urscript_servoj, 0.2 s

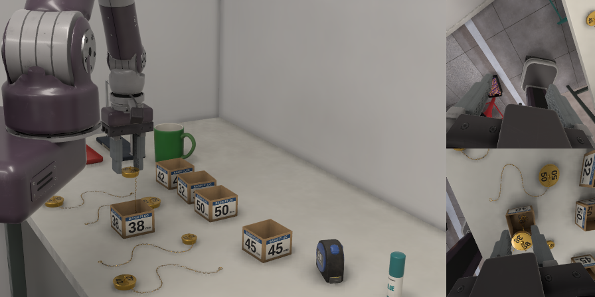R joints -5 44 29 78 3 28 -38, 497 -142 137, 1 2 -100, 66 -75 -1, 36. L joints 16 22 17 110 0 31 -16, 405 288 268, 0 0 -100, 0 -100 0, 94. Torso joints 833. Camera -824 -599 637, 93 18 -32, 20 -98 1
servoj([-0.0937, 0.7759, 0.5059, 1.3546, 0.0484, 0.4903, -0.6702]) # right
rq_move(157) # right
servoj([0.2803, 0.3790, 0.3024, 1.9120, -0.0009, 0.5474, -0.2796]) # left
rq_move(0) # left
set_torso([0.833])

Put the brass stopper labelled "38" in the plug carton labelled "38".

servoj([-0.0977, 0.8772, 0.5153, 1.2952, 0.0051, 0.4559, -0.6283]) # right
rq_move(182) # right
